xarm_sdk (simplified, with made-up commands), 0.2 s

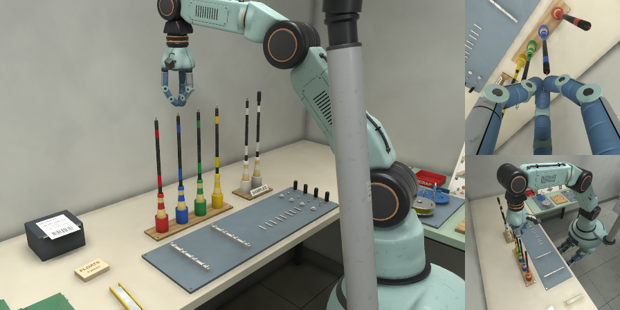R 534 96 383, 2 -1 -100, 99 15 1, 0, tips 0 -7 146, 8 5 146, -7 4 147. Base. Camera -342 762 603, 67 -67 -33, -71 -71 1
arm.set_servo_cartesian([534.0, 96.3, 383.2, 179.1, 0.8, 98.4])
arm.set_gripper_position(3)
arm.move_thumb(0.0, -7.3, 146.4)
arm.move_index(8.2, 4.5, 146.2)
arm.move_middle(-6.9, 4.2, 146.6)
base.move(0.0, 0.0, 0.0)

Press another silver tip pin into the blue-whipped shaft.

arm.set_servo_cartesian([537.7, 99.8, 372.2, 178.9, 0.5, 99.7])
arm.set_gripper_position(0)
arm.move_thumb(0.0, -2.9, 144.1)
arm.move_index(2.8, 1.3, 143.2)
arm.move_middle(-1.2, 1.5, 143.6)
base.move(-0.2, -0.1, 0.0)
